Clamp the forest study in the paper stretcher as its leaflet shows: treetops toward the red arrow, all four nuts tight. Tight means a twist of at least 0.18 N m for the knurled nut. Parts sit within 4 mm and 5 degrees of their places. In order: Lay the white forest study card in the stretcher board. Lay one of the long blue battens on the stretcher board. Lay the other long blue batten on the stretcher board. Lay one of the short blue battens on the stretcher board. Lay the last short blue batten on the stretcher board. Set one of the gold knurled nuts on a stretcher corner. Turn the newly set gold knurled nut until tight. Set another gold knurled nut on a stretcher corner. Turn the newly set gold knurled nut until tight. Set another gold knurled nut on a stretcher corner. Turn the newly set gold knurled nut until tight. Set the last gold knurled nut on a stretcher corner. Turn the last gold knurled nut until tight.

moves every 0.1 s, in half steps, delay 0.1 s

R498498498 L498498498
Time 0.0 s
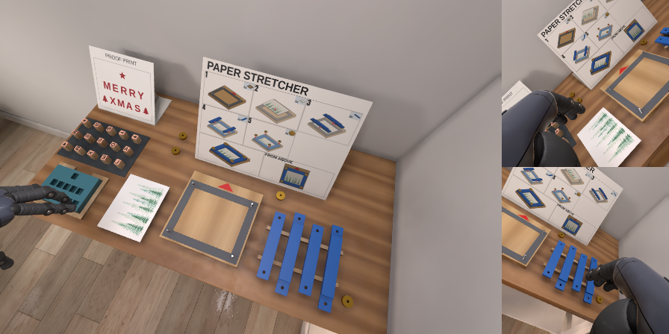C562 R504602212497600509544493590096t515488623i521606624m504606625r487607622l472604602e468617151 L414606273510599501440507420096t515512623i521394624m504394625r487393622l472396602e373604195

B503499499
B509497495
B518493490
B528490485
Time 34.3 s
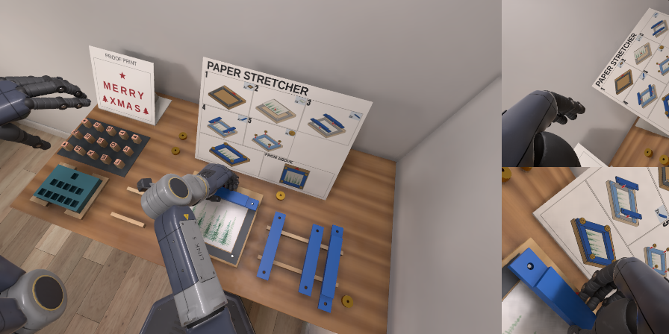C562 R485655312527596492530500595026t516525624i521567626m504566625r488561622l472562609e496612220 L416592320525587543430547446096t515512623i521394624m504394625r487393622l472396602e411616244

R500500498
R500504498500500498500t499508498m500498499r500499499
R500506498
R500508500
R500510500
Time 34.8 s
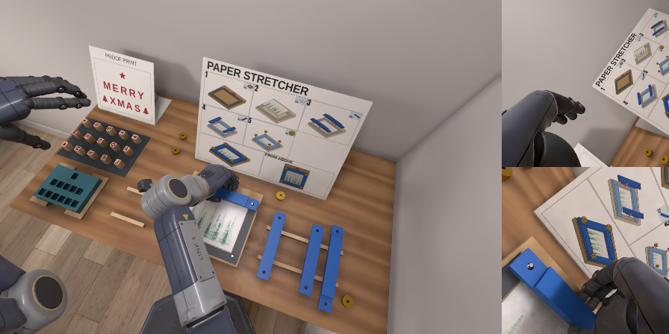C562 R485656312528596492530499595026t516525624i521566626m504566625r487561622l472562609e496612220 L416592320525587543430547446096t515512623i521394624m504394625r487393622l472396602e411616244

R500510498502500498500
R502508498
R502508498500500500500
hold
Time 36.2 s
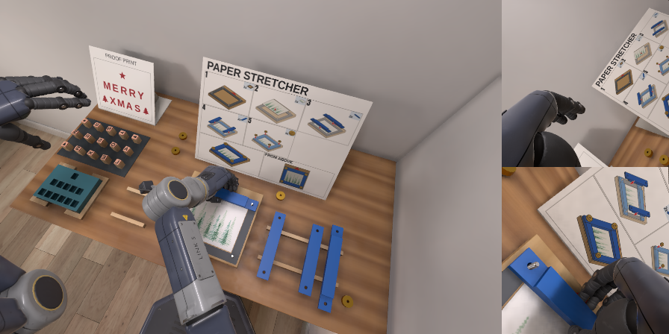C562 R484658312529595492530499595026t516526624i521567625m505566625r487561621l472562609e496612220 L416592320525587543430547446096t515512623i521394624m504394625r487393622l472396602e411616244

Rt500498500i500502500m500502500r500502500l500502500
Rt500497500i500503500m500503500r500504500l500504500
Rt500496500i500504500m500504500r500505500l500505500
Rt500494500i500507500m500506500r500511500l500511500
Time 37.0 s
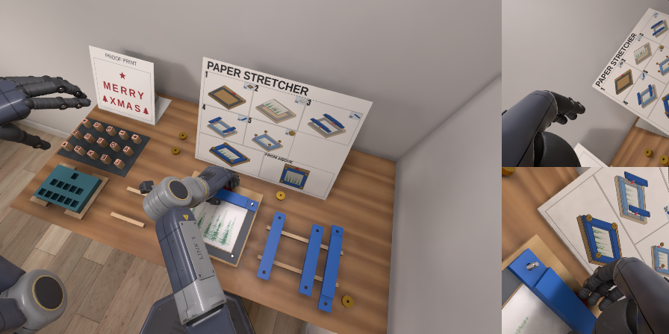C562 R485658313529595492530499595041t515518624i521575625m504574625r487574621l472576609e496612220 L416592320525587543430547446096t515512623i521394624m504394625r487393622l472396602e411616244

R500490498i499500500
R500478496t499500500i500498500
R504460494502502502500t500502500i501497500
R509446491504506502500t500503500m500498500r500498500l501498500
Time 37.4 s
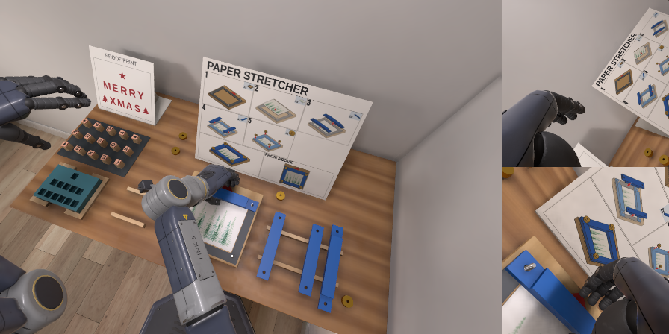C562 R484656312529595492530499595044t515517624i520576625m504574625r487575621l472577609e496612220 L416592320525587543430547446096t515512623i521394624m504394625r487393622l472396602e411616244

R521448484510512505500t500503500i500499500m500499500
R532462477515516507500t501507499i500497500m500497500
R543474472519522512500t500501500i500499500m499500500
R547482468523524512500t500505500i500497500m500498500
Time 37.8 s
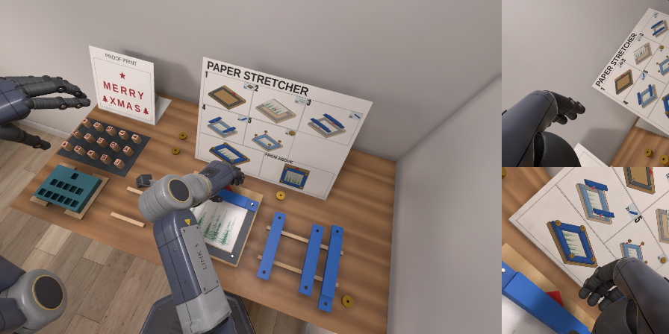C562 R488646310525597497538493592038t515521624i521574625m504573625r487573621l473575609e498614216 L416592320525587543430547446096t515512623i521394624m504394625r487393622l472396602e411616244

R549484466523526512500t500498500i500499500m500501500
R549486466523526514500t500499500
R547486468523526514500i500501500m500501500
R547486468523526512500
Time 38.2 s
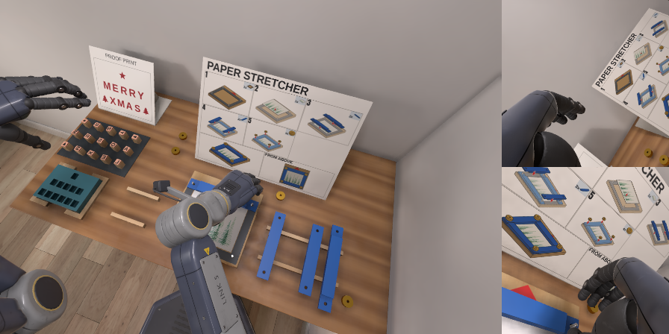C562 R498643303515598510556483581035t515522624i521572625m504572625r487573621l473575609e504616205 L416592320525587543430547446096t515512623i521394624m504394625r487393622l472396602e411616244

R547486466523526512500
R547486466523526512500
R547486466523526512500
R547488466523526514500
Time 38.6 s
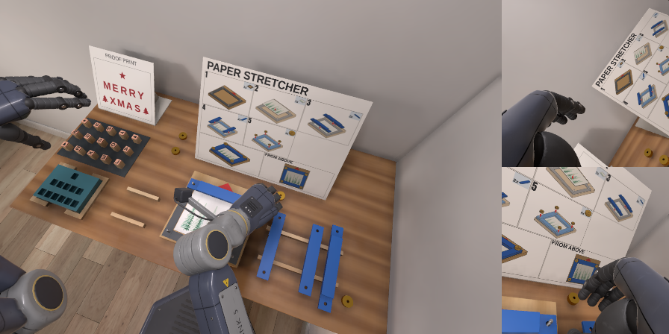C562 R508640297509596525572476565036t515522624i521573625m504573625r487573621l473575609e510617194 L416592320525587543430547446096t515512623i521394624m504394625r487393622l472396602e411616244

R547488466523526514500
R545488468521526512500
R543492470511526509500
R545498470501526508500
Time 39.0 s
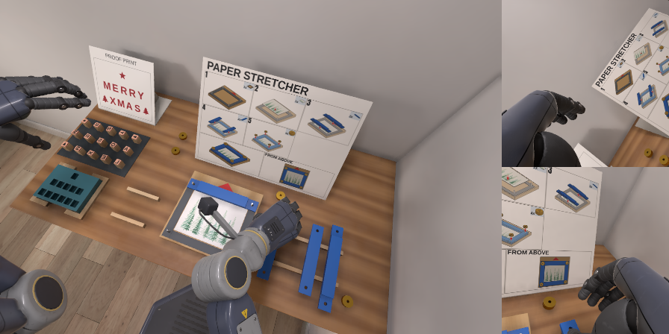C562 R518637291506592540586475545036t515522624i521573625m504573625r487573621l473575609e515615184 L416592320525587543430547446096t515512623i521394624m504394625r487393622l472396602e411616244

R545504472491528509500
R544508474481528508500
R544510476477528508500
R544512474475528508500
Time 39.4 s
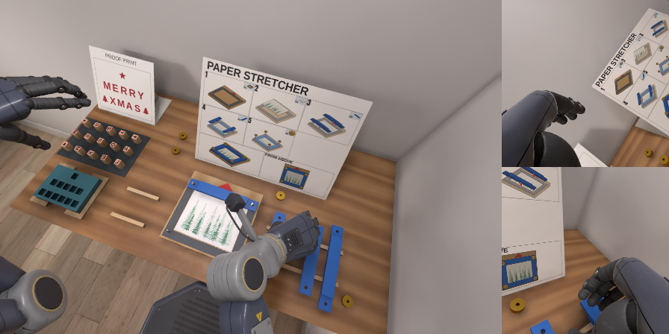C562 R528638284508594533595482527036t515522624i521573625m504573625r487573621l473575609e513616185 L416592320525587543430547446096t515512623i521394624m504394625r487393622l472396602e411616244

R544510474475528508500
R544510474477528508500
R544510474477528508500
R544512474477528508500
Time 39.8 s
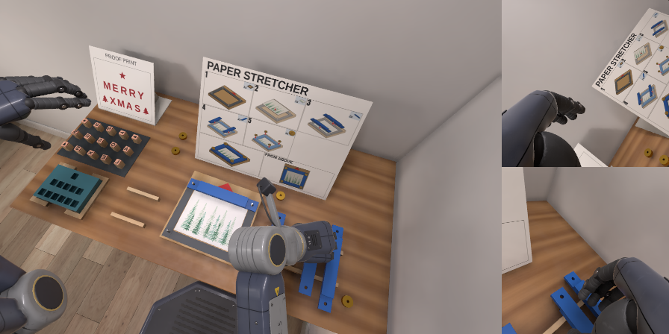C562 R538640278507599515599492509036t515522624i521573625m504573625r487573621l473575609e509617193 L416592320525587543430547446096t515512623i521394624m504394625r487393622l472396602e411616244

R546512474477528508500
R546510474475528506500
R546510474475528506500
R546512474477528508500
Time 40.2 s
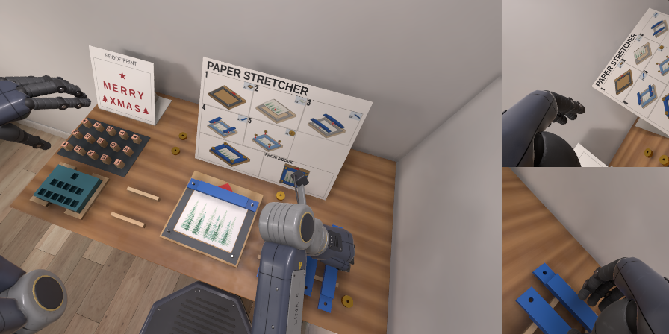C562 R548643272502600496599498488036t515522624i521573625m504573625r487573621l473575609e506616204 L416592320525587543430547446096t515512623i521394624m504394625r487393622l472396602e411616244

R540516475481526506500
R534520481484520505500
R523520486490512503500
R511516491496506502500
